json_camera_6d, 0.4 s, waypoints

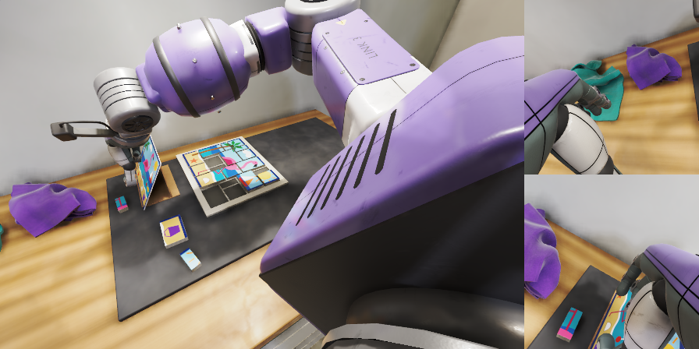R -293 1 481, -17 81 57, -57 -55 61, 31, tips 16 15 107, 16 78 107, 7 44 74, -10 41 66. L -305 74 222, 0 77 64, 87 31 -38, 96, tips 15 12 123, 21 -106 124, 4 -106 125, -13 -107 122. Base. Head -61 40. Camera 405, 0 -77 -64
{"right": {"position": [-0.293, 0.001, 0.481], "rotation": [-0.802, 0.223, -0.554, -0.573, -0.547, 0.610], "gripper": 0.031, "thumb": [0.016, 0.015, 0.107], "index": [0.016, 0.078, 0.107], "middle": [0.007, 0.044, 0.074], "ring": [-0.010, 0.041, 0.066]}, "left": {"position": [-0.305, 0.074, 0.222], "rotation": [0.490, -0.560, 0.668, 0.872, 0.315, -0.375], "gripper": 0.096, "thumb": [0.015, 0.012, 0.123], "index": [0.021, -0.106, 0.124], "middle": [0.004, -0.106, 0.125], "ring": [-0.013, -0.107, 0.122]}, "base": [0.000, 0.000, 0.000], "head": [-1.059, 0.698]}

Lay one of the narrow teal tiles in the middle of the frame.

{"right": {"position": [-0.330, 0.060, 0.511], "rotation": [-0.796, 0.255, -0.550, -0.589, -0.539, 0.602], "gripper": 0.030, "thumb": [0.015, 0.016, 0.107], "index": [0.015, 0.078, 0.107], "middle": [0.007, 0.044, 0.074], "ring": [-0.010, 0.041, 0.066]}, "left": {"position": [-0.305, 0.074, 0.222], "rotation": [0.490, -0.561, 0.667, 0.871, 0.315, -0.376], "gripper": 0.096, "thumb": [0.015, 0.012, 0.123], "index": [0.021, -0.106, 0.124], "middle": [0.004, -0.106, 0.125], "ring": [-0.013, -0.107, 0.122]}, "base": [0.000, 0.000, 0.000], "head": [-1.058, 0.698]}
